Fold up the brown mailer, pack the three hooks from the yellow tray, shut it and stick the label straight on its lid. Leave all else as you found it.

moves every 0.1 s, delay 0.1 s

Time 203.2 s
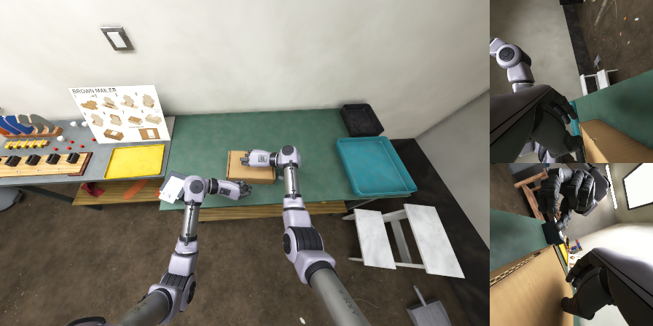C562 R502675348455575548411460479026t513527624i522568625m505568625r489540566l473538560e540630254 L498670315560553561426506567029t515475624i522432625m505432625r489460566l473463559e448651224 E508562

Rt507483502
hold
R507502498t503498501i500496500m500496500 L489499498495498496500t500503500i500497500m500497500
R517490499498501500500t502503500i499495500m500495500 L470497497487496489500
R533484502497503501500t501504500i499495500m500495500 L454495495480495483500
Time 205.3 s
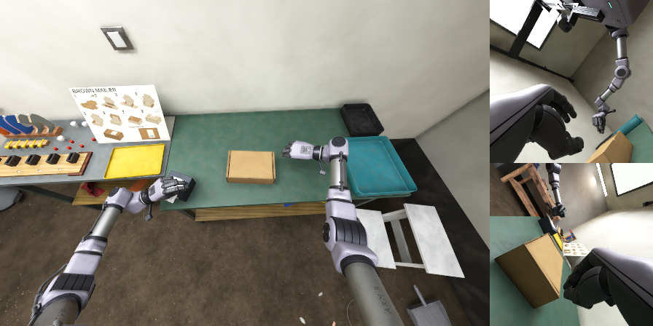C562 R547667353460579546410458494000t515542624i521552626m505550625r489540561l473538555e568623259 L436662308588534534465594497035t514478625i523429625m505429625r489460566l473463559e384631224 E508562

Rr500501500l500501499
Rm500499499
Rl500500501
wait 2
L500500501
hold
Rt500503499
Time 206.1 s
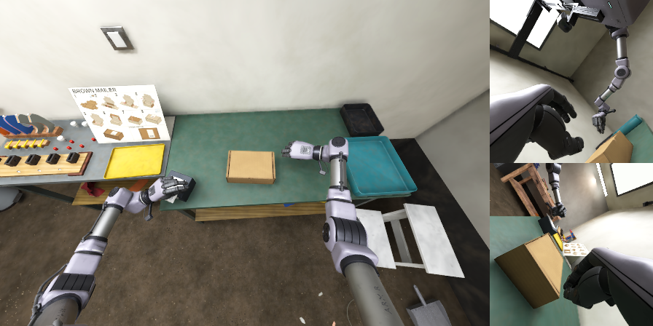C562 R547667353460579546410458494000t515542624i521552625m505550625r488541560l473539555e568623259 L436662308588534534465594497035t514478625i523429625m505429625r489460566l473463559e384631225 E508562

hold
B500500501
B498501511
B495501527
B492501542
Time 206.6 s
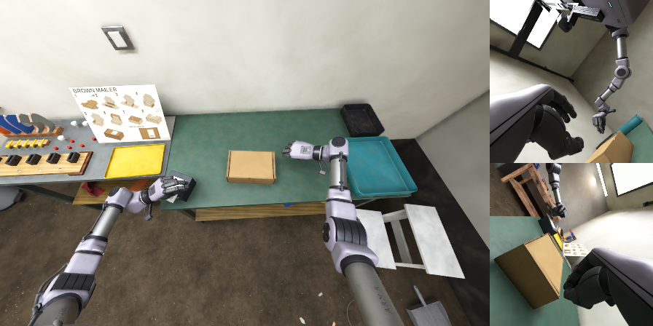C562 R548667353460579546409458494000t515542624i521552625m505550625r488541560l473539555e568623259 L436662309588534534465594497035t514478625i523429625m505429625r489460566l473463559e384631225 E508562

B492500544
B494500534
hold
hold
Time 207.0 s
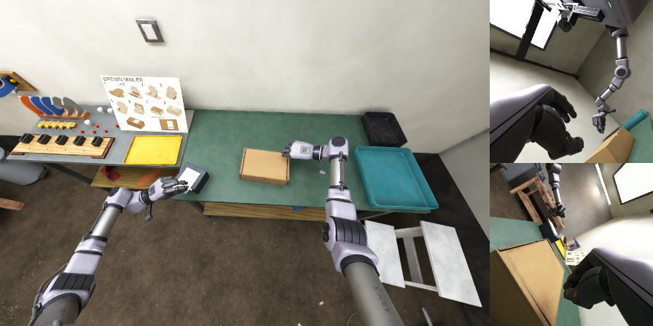C562 R547667353460579546410458494000t515542624i521552625m505550625r488541560l473539555e568623260 L435662308588534534465594497035t514478625i523429625m505429625r489460566l473463559e385631225 E508562

hold
hold
hold
hold
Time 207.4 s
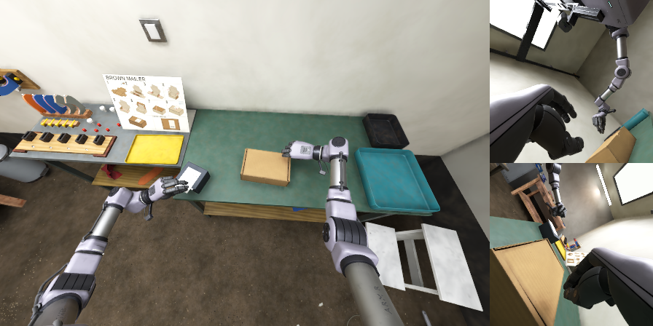C562 R547667353460579546410458494000t515542624i521552625m505550625r488541560l473539555e568623259 L436662308588534534465594497035t514478625i523429625m505429625r489460566l473463559e384631225 E508562

hold
L485517499493498494500
Rt501504499 L470533497487497489500
L466538496485496487500
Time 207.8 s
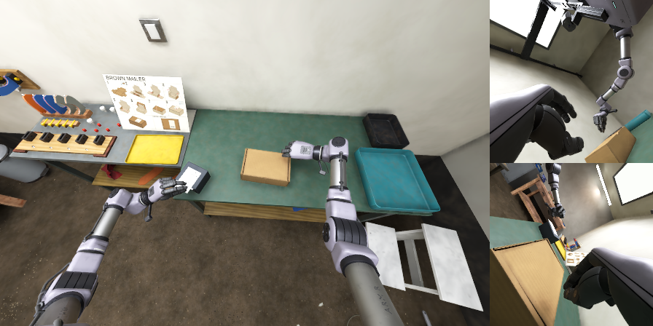C562 R547667353460579546410458494000t515542624i521552625m505550625r488541560l473539555e568623259 L430668308589530533472595488035t514478624i523429625m505429625r489460566l473463559e387633227 E508562

L469535497486496488500
L477526498489497491500
L488515498494499495500
L497505499498500498500
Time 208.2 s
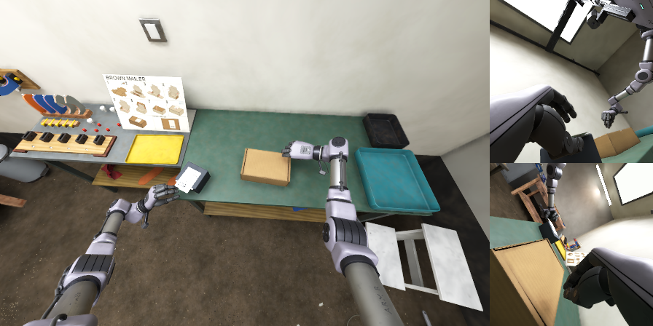C562 R547667353460579546410458494000t515542624i521552625m505550625r488541560l473539555e568623259 L420678307592523533486595473035t514478624i523429625m505429625r489460566l473463559e392634236 E508562

hold
hold
hold
L504501508
L508502515
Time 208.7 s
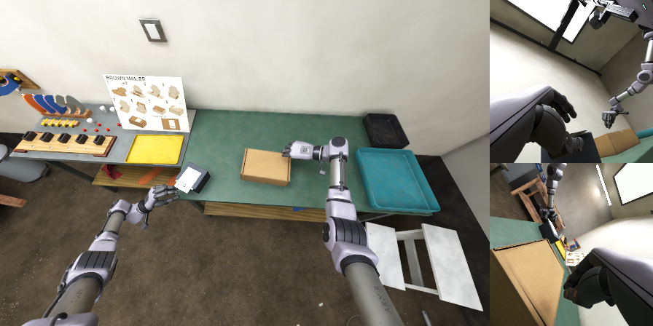C562 R547667353460579546410458494000t515542624i521552625m505550625r488541560l473539555e568623259 L420678307592523532486595473035t514478624i523429625m505429625r489460566l473463559e393634238 E508562

L511502520
L509502517
L505501511
hold
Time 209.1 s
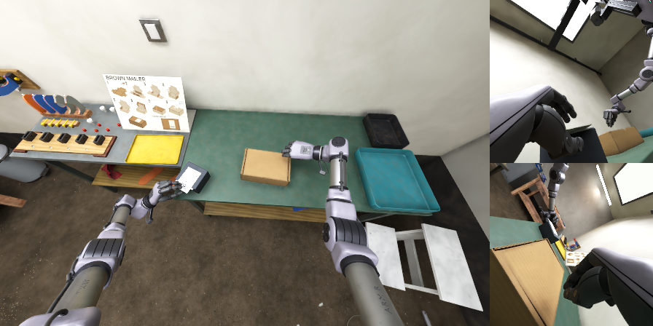C562 R547667353460579546410458494000t515542624i521552625m505550625r488541560l473539555e568623259 L424679313592522533486595473035t514478624i523429625m505429625r489460566l473463559e398633248 E508562

hold
hold
hold
hold
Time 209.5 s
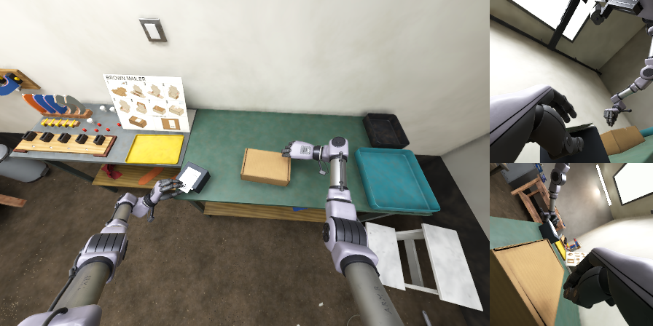C562 R547667353460579546410458494000t515542624i521552625m505550625r488541560l473539555e568623259 L424679314592523532486595473035t514478624i523429625m505429625r489460566l473463559e398632250 E508562

Lt501495500i500503500m500503500
Lt501494500i500505500m500505500
Lt500494500m500505500
Lt500495500i500505500m500505500
Lt500495500i500505500m500505500
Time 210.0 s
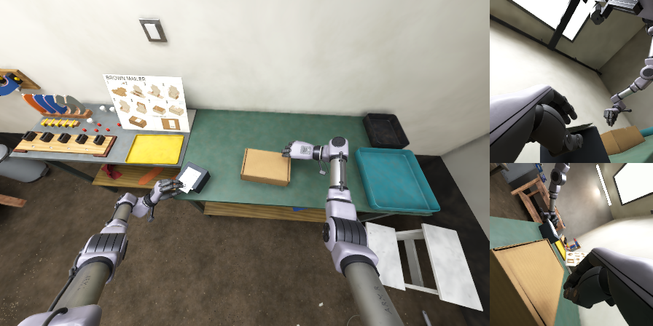C562 R547667353460579546410458494000t515542624i521552625m505550625r488541560l473539555e568623259 L424679314592523532486595473025t515473625i522433625m505433625r489460566l473463559e398632250 E508562

Lt500496500i500505500m500505500
Lt500496500i500505500m500505500
Lt500495500i500505500m500505500
Lt500495500i499505500m500505500
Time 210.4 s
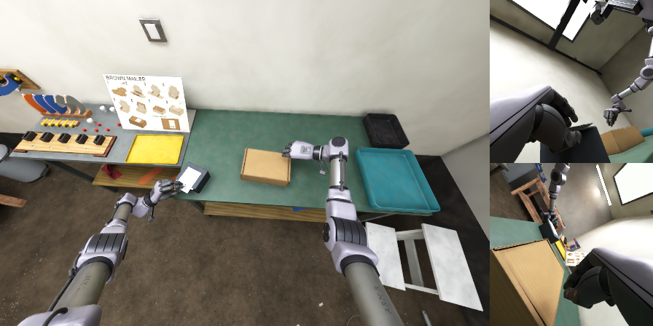C562 R547667353460579546410458494000t515542624i521552625m505550625r488541560l473539555e568623259 L424679314592523532486595473013t515467625i522439625m505439625r489460566l473463559e398632250 E508562

Lt500495500i499506500m500505500
Lt500495500i499506500m500505500
Lt500495500i499506500m500505500
Lt500495500m500500499
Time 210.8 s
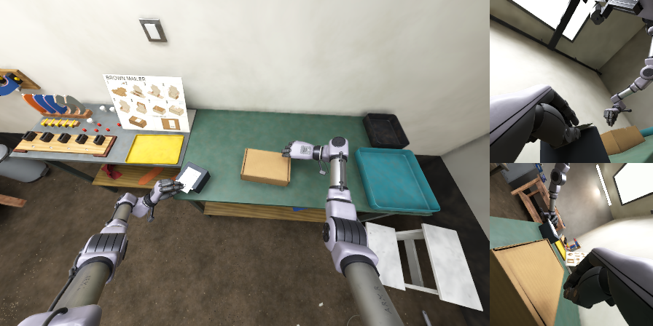C562 R547667353460579546410458494000t515542624i521552625m505550625r488541560l473539555e568623259 L424679314592523532486595473002t515462625i521446626m505444626r489460566l473463559e398632250 E508562

Lt500495498i500503499m500503498
Lt501490496i500504498m500506497r500500498l500500498
Lt502486494i499507496m500509496r500500497
Ll500500497
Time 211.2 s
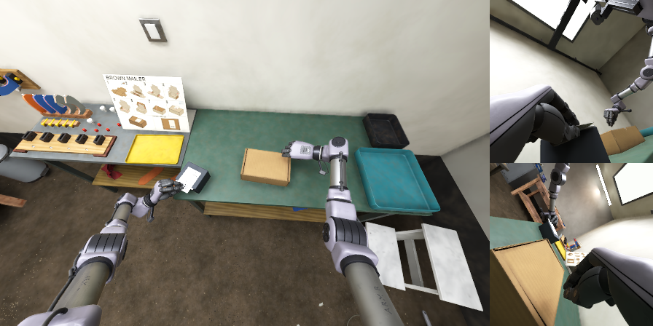C562 R547667353460579546410458494000t515542624i521552625m505550625r488541560l473539555e568623259 L424679314592523532486595473000t515460625i521448626m505445625r489460565l473463559e398632250 E508562

L500495501500499501500r500500497
L500484502t501488495r500500497l500500498
L500472502m500507497l500500498
L500463503t501489496i499508497m500504498r500500497l500500498
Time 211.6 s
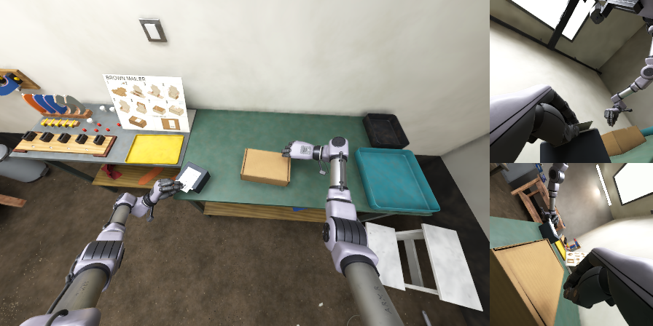C562 R547667353460579546410458494000t515542624i521552625m505550625r488541560l473539555e568623260 L424677315591524533485595473000t515458624i521448625m505447625r489460561l473463556e396634243 E508562

L503461503500500499500l500499498
L510462503500499499500r500499497l500499498
L526470505500497499500
L547481506500494499500
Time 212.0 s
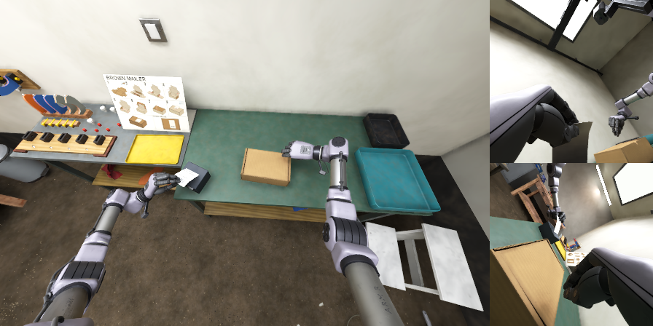C562 R547667353460579546410458494000t515542624i521552625m505550625r488541560l473539555e568623260 L427660316591524534486595472000t515458624i521448625m505447625r488459558l473462553e386632228 E508562

L563490507499493498500r500499499l500499498
L570493507499492498500
L569494508500492499500
L567495509500492500500r500499499l500499499
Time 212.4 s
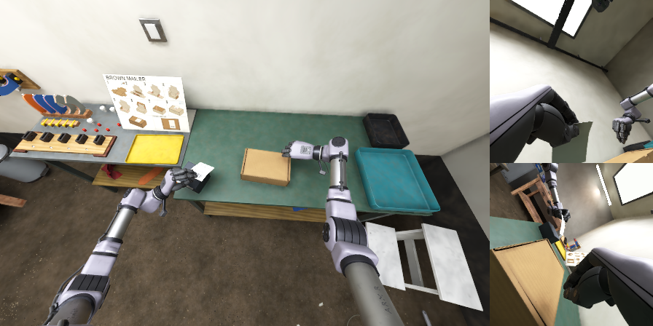C562 R547667353460579546410458494000t515542624i521552625m505550625r488541560l473539555e568623260 L449656319589522541490595470000t515458624i521448625m505447625r488458557l472461551e393638223 E508562

L568496511500492500500
Rt500503498 L569499512500493500500
L569502514500494500500
L569505516500495501500
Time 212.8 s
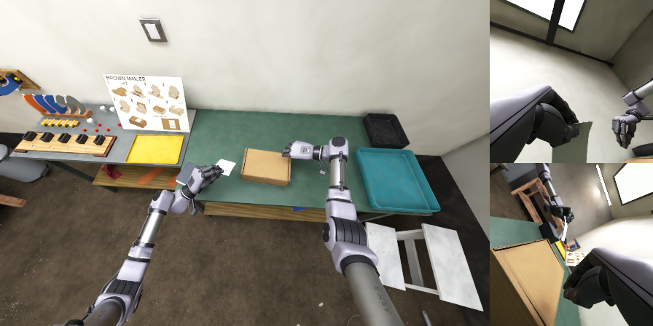C562 R547667353460579546410458494000t515542624i521552625m505550625r488541560l473539555e568623260 L476654324584522550494595469000t515458624i521448625m505447625r488457556l472460550e414648219 E508562

L567507517500495501500
L567510518500496501500
L565512519500497502500
L565513520500497502500
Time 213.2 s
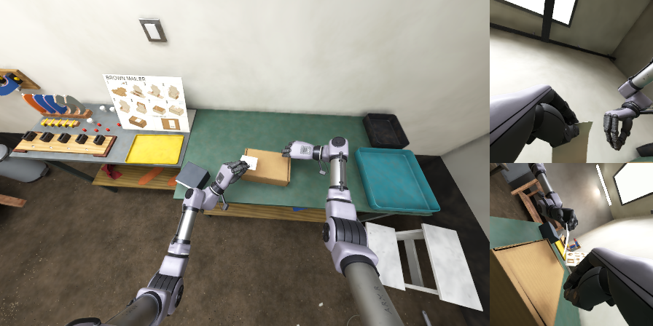C562 R547667353460579546410458494000t515541623i521552625m505550625r488541560l473539555e568623259 L504657331580522556496595469000t515458624i521448625m505447625r488457556l472460550e442652223 E508562

L553510516
L529505507500499501500
hold
Lt501491497m500502499
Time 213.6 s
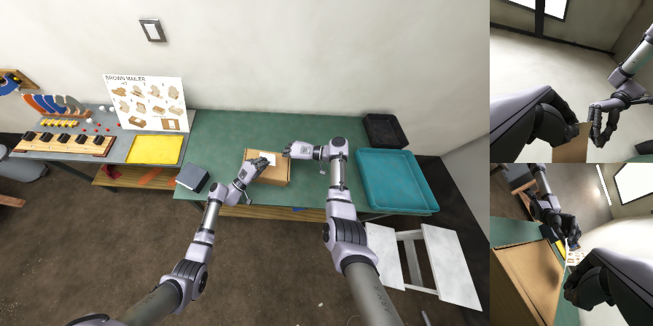C562 R548667353460579546409458494000t515541623i521552625m505550625r488541560l473539555e568623259 L524660337578522559496595469000t515458624i521448625m505447625r488457556l472460550e457648232 E508562

Lt501493498i499506498m500501500
L501500501
Lm500502499
Rt501504500
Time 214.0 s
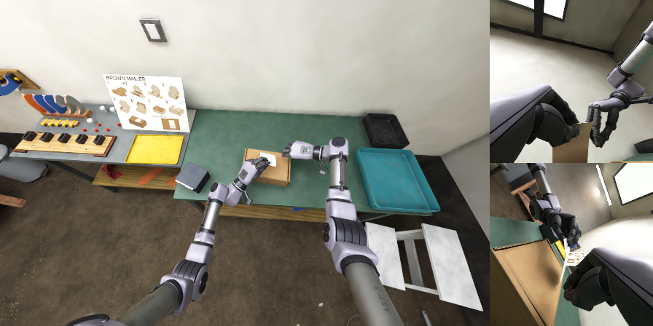C562 R547667353460579546410458494000t515541623i521552625m505550625r488541560l473539555e568623259 L524660337578523559495595469000t515459624i521448625m505446625r488457556l472460550e457648231 E508562

hold
R495500502t501505499i500497499 L501505502500498500500
R486500505500499500500 L502513505500495500500
R480501506500498500500 L502516505500495500500
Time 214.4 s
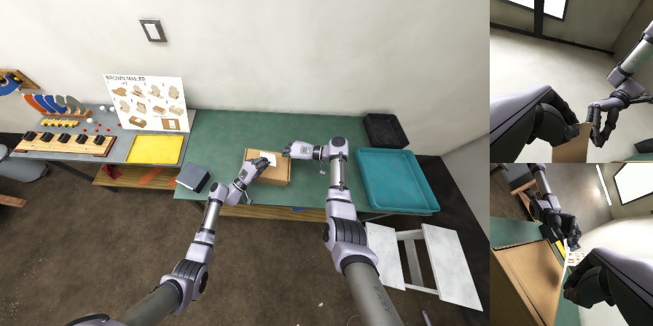C562 R547667353460579546410458494000t515542624i521552625m505550625r488541560l473539555e568623260 L524661337577523559495595469000t515459624i521448625m505446625r488457556l472460550e457648232 E508562

R480502505t500504499 L501512503500497500500
R483503504 L501508500
R485504502 L500507498500499500500
R485504502 L500506497
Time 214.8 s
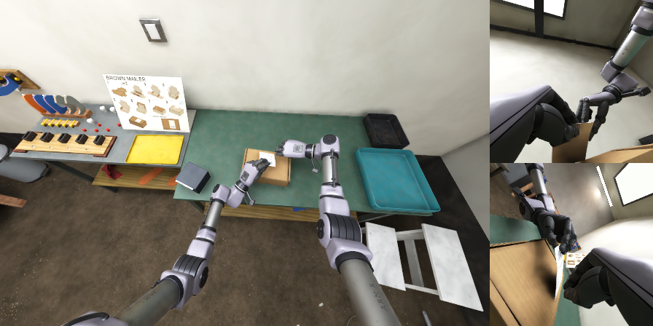C562 R538668355459579545410458492000t515542624i521552625m505550625r488541560l473539555e563621262 L524667338574523563497595469000t515459624i521448625m505446625r488457556l472460550e457647235 E508562

R485505502 L500505497
R484504502 L500505498
R485504502 L500505498
R488503502 L500504499
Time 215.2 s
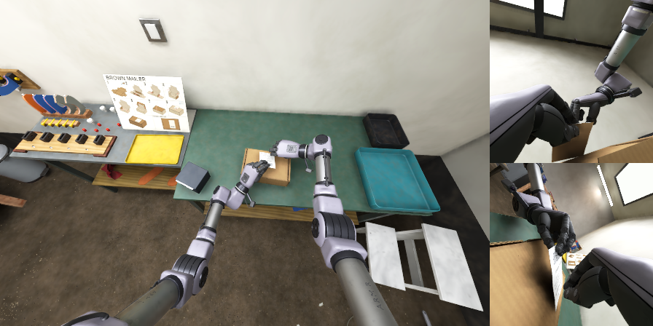C562 R533670356459579545410458492000t515542624i521552625m505550625r488541560l473539555e560621263 L524669337574523564497595469000t515459624i521448625m505446625r488457556l472460550e457647235 E508562

L500502499
hold
R501500500
hold
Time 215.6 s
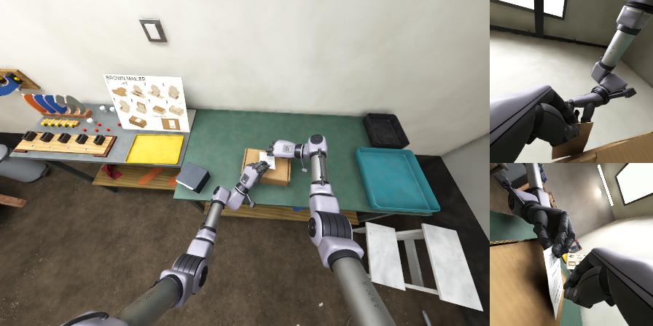C562 R530671356459579545410458492000t515542624i521552625m505550625r488541560l473539555e558621263 L524670337574523564497595469000t515459624i521448625m505446625r488457556l472460550e457647235 E508562

hold
R500500500
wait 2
L499494502500504500500
L498490504500506500500
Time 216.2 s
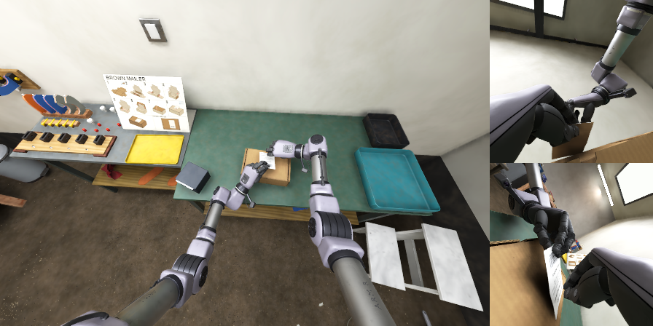C562 R530671356459579545410458492000t515542624i521552625m505550625r488541560l473539555e558621263 L524669337575523562496595469000t515459624i521448625m505446625r488457556l472460550e457647236 E508562

L498496502500505500500
L500507499500502500500
L500509497
hold
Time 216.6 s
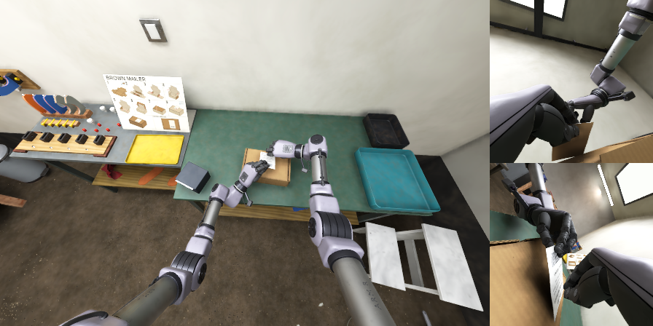C562 R530671356459579545410458492000t515542624i521552625m505550625r488541560l473539555e558621263 L524669337578523559495595469000t515459624i521448625m505446625r488457556l472460550e456647237 E508562

hold
hold
hold
R500509500 Lt501497499i500503499m500501500
R500516500500501500500 Lt500499500i500501500m500501500
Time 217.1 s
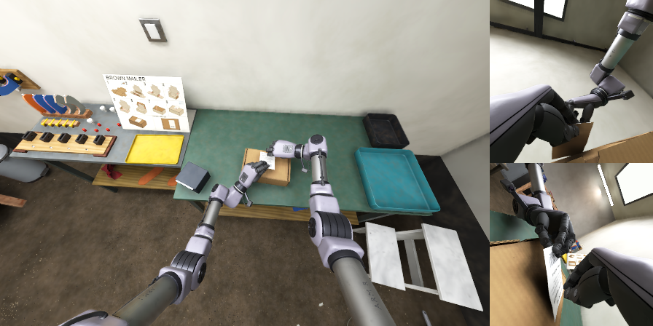C562 R530672356459579545410458492000t515542624i521552625m505550625r488541560l473539555e558620264 L524670337578523559495595469000t515459624i521448625m505446625r488457556l472460550e455647237 E508562

R501518500 Lt500501500i500499500m500499500
R501514499 Lt500501500
R501509499t501508497i500494498m500496498r500500501 Li500499500m500498500
Rt503518491i499487495m500489494 Lt501501500i500498500m500498500
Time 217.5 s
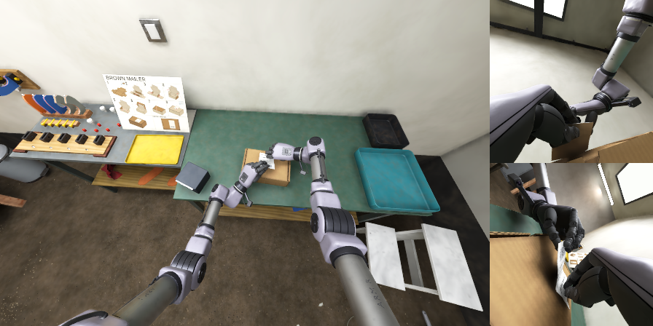C562 R530676356459579546410458493000t514545623i521554626m505551625r488541560l473539555e559618266 L524670337578523559495595469000t514461624i521447626m505446625r488457556l472460550e455647237 E508562

R498507498t505528484i498480491m500483490r500500499l500500499 Lt501505500i501494500m500495500
Rt505528483r500501497l500501498 Lt501510500i501490500m500492500r500502505l500501504
Rt505528484i498480491 Lt501515499i501488500m500489500r500501505l501503505
Rr500501497l500501498 Lt501516499i501490500m500491500r500501505l501502506
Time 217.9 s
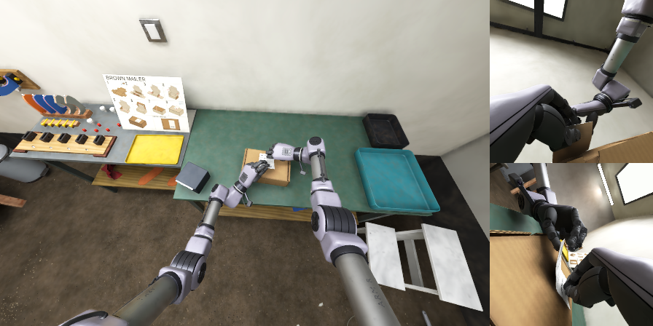C562 R530677357459579546410457493000t514547622i521553626m505549624r488542558l472539553e559616267 L524670337578523559495595469017t515470624i522437626m505437625r488459559l473461553e455647237 E508562

Ri498480491r500501498l500501498 Lt501513499r500501506l500501505
Lt500509500l500500504
Lt500504500r500501504
Rr500500499 Lt500501500
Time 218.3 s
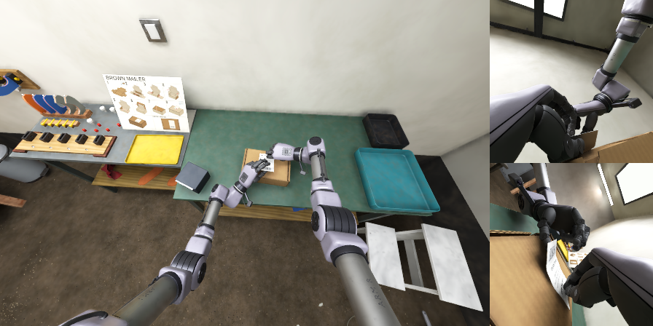C562 R530676357459579546410457493000t514547622i521553626m505549624r488543556l472540551e559616267 L524670337578523559495595469036t515482623i522431625m505432625r489460565l473462559e455647237 E508562

Lt500498500
Lt500497501
Lt500496501
Lt500495501
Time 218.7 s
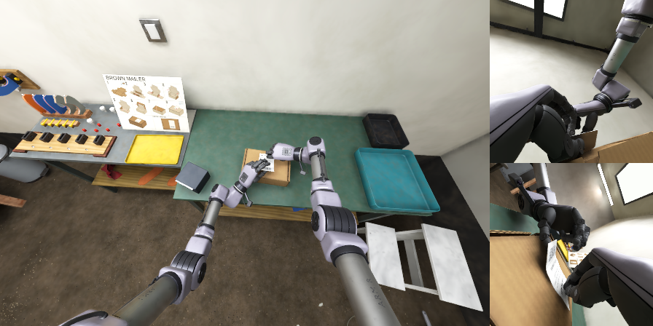C562 R530676357459579546410457493000t514547622i521553626m505548624r488543556l472540551e559616267 L524670337578523559495595469034t515480624i522431625m505432625r489460566l473462559e455647237 E508562

L500500498t500495501
L499500492
L498500484t500497500
L496500476
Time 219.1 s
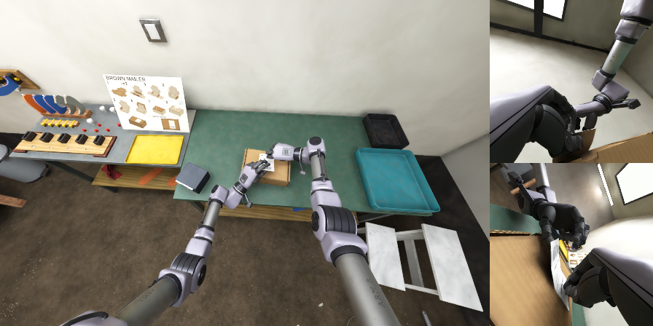C562 R530676357459579546410457493000t514547622i521553626m505548624r488543556l472540551e559616267 L524669334578523559495595470029t515475625i522431625m505432625r489460566l473462559e455648234 E508562

L495500473
L497500481t500500499
Lt500501500
Lt500501500
